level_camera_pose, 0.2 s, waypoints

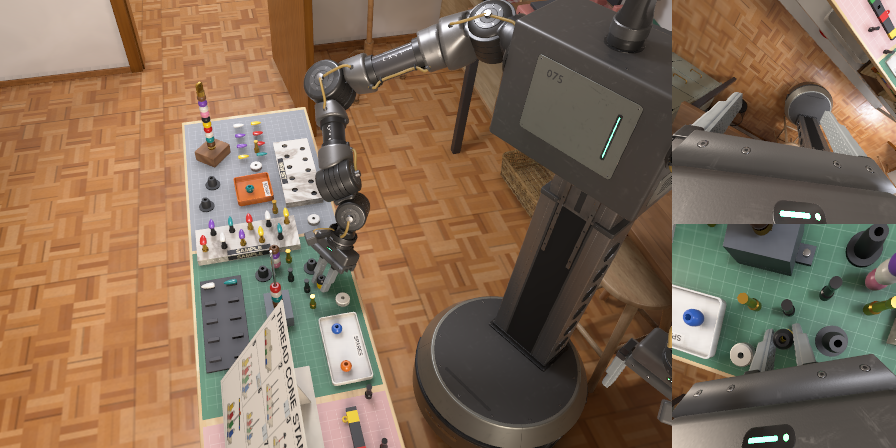R -39 1143 846, -36 88 -30, -64 0 77, 24. L 424 758 347, 0 100 0, -63 0 78, 110. Camera 1160, 0 74 67, 100 0 0
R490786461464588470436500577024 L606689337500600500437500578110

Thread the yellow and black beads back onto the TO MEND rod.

R490778461465589470435500576000
